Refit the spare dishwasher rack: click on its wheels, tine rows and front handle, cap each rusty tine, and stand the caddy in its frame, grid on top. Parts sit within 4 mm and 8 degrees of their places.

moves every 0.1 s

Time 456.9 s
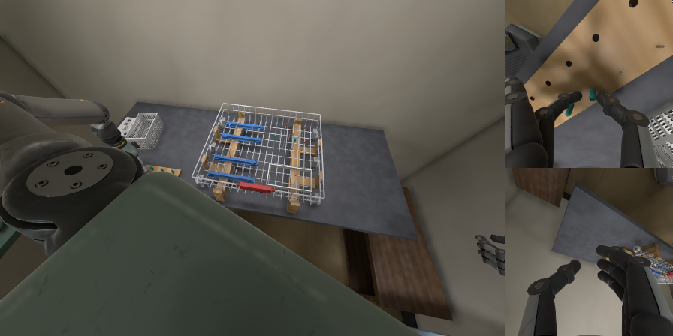C558 R653617266486577563409515461025t500478645i523520647m500521646r477520647e624553157 L362673362505600492443509581022t500521645i523401633m500482646r477400631e377552313

L499500500r500498498
Lt500497500i500496496m500501501
L499500499t500494500m500504501
hold
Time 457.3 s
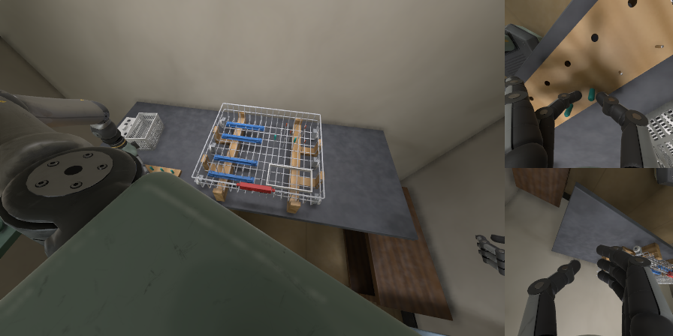C558 R653617266486577563409515461025t500478645i523520647m500521646r477520647e624553157 L362673362505600492443509581020t500519645i523402633m500482647r477398629e377552313

Lt500494500m500506500
Lt500494499m500506499
Lt500499499m500506499
Lm500506500
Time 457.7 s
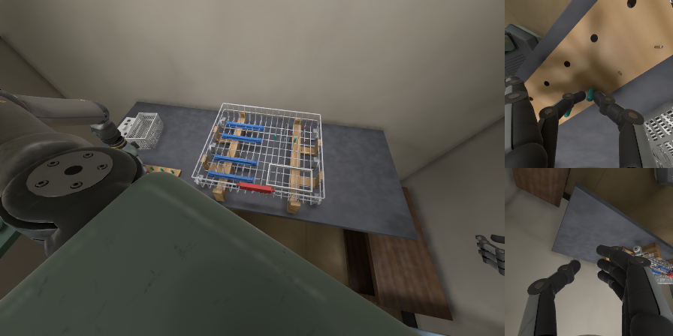C558 R653617266486577563409515461025t500478645i523520647m500521646r477520647e624553157 L362673362504600492443509581009t500515645i523402633m500489647r477398629e377552313

Lm500505500
Lt500499500m500501500
Lt500495498i500496497m500504497r500502501
Lt500492498i500501500m500508496r500506505
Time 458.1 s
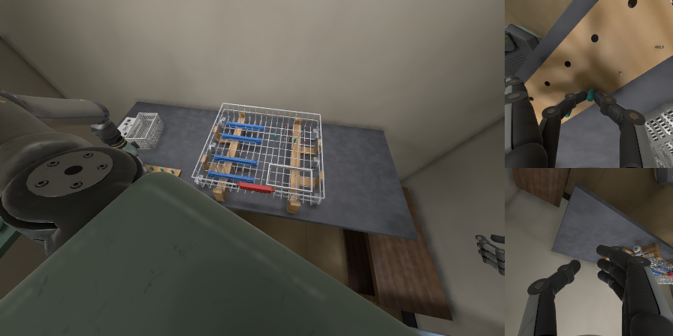C558 R653617266486577563409515461025t500478645i523520647m500521646r477520647e624553157 L362673362505600492443509581008t500516645i523402633m500491647r477398630e377552313

Lt500492497i500504503r500506505
Li500506505r500506505
Li500506505r500506505
Li500507505r500507505
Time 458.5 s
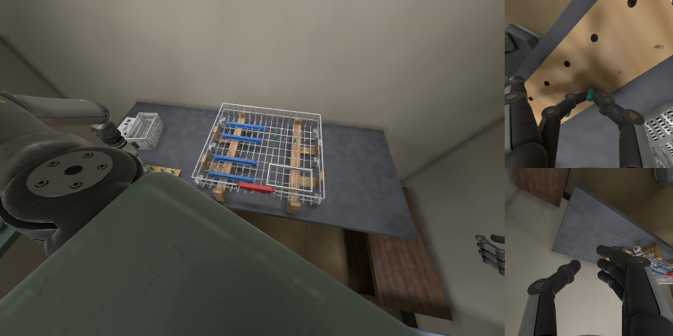C558 R653617266486577563409515461025t500478645i523520647m500521646r477520647e624553157 L362673362505600492443509581006t500514645i523405636m500491646r477405635e377552313

Li500505504r500507504
L500497499r500507504
L500493499i500503502r500507504
L500487499m500508496r500507504
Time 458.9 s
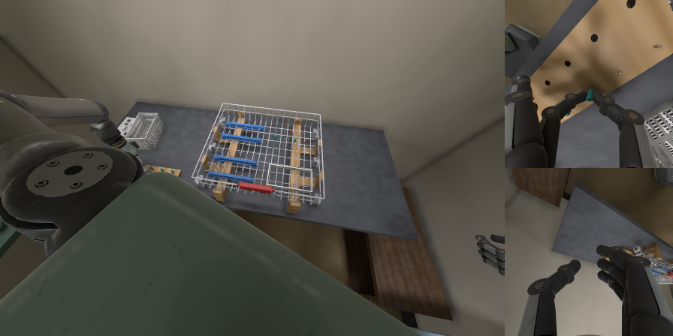C558 R653617266486577563409515461025t500478645i523520647m500521646r477520647e624553157 L362672362505600492443509581005t500514644i523411640m500491646r477413640e377552313

L501482499i500502501r500507504
L509478502501499500500r500507504
L518476505502498500500t500496499m500504498r500503501e492497486
L530472510504496500500m500504499r500498499e492497483
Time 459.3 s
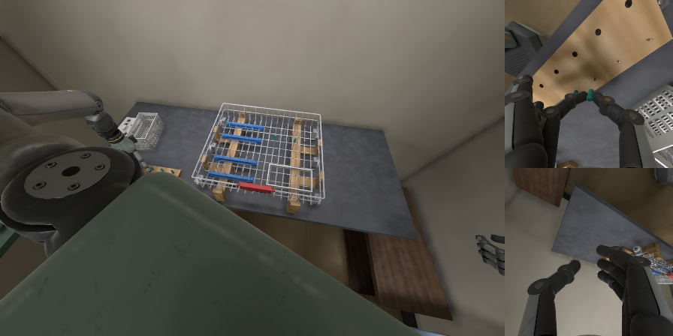C558 R653616266486577563409515461025t500478645i523520647m500521646r477520647e624553157 L366663363505600493441508581006t500514644i523413641m500491646r477420644e374549307

L541467515506494499500i500499499r500494497e492498483
L547465517506493499500r500493497e494499489
L549466518506493499500
L550468518506493499500i500501500m500507497
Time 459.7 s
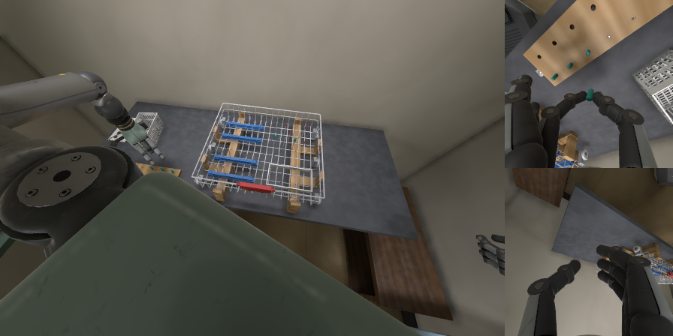C558 R653616266486577563409515461025t500478645i523520647m500521646r477520647e624553157 L385648372505600503434501575006t500514645i523412640m500490646r477414641e372548302

L551469518506493499500
L552472517506493498500i500502501m500508497
L555475516505493498500t500496498i500502501
L556479515504493498500i500503501r500501500
